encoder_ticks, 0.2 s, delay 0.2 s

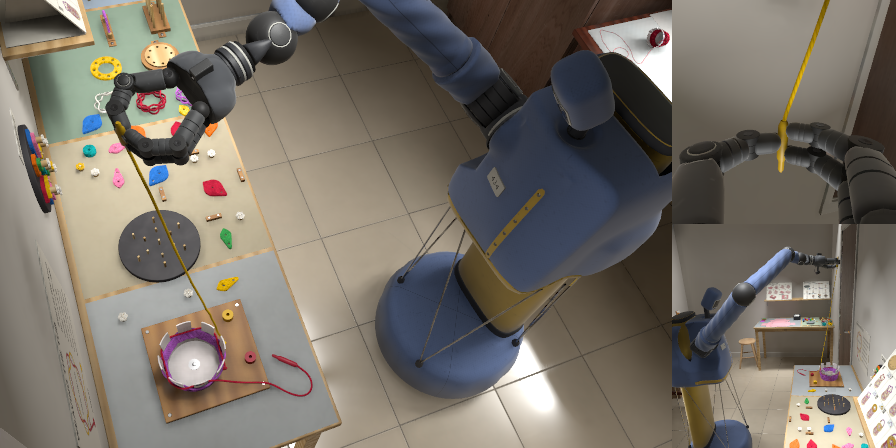R joints 136 31 -95 79 -50 -15 28, 1003 -98 890, 96 24 -15, -26 95 -17, 4, tips 0 -15 158, 15 12 159, -15 12 159. Torso joints 563. Base. Camera 1092 486 1661, -33 -39 -86, -88 47 13
3595,2397,964,2952,1478,1879,2367,4,0,-15,158,15,12,159,-15,12,159,563,0,0,2048

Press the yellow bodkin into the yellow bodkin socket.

3595,2399,963,2957,1483,1874,2366,0,0,-9,155,15,7,157,-15,7,157,563,0,0,2048
